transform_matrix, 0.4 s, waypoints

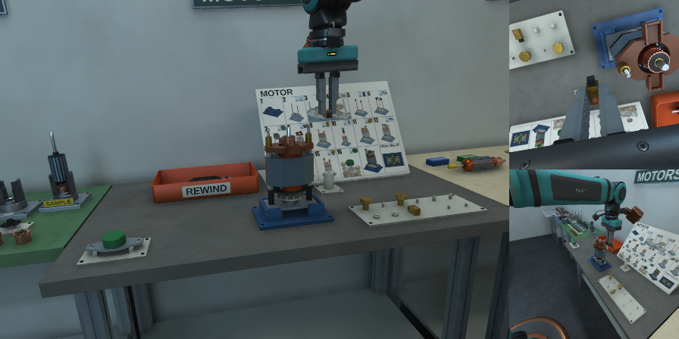R 666 -81 233, 0 -1 -100, 32 95 -1, 12. Base. Camera 110 379 313, 86 -43 -28, -47 -88 -6
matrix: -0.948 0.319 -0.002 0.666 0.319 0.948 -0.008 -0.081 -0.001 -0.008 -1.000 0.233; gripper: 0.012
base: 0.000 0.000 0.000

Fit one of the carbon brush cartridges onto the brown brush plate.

matrix: -0.948 0.319 0.000 0.720 0.319 0.948 -0.003 -0.013 -0.001 -0.002 -1.000 0.208; gripper: 0.000
